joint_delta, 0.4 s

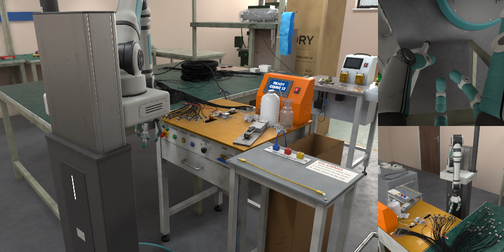R joints -36 37 138 -1 5 -72, 317 185 749, 0 0 -100, -31 95 0, 34, tips 0 -29 147, 113 -37 129, 14 19 147, -13 18 147, -109 -36 133. Torso joints 674. Base. Camera -571 -832 1277, 71 62 -33, 66 -75 -1

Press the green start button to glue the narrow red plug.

R525600437485464495489t500507500i500501500m499498499r501500500l496499497 B500500500
